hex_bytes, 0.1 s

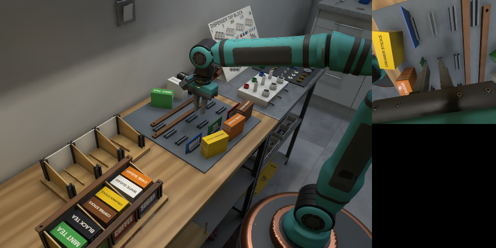R 86 656 930, 0 100 -1, -78 0 63, 20. Camera 780, 3 62 79, 100 -5 0

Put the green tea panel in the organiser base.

77E78C810800800800D13
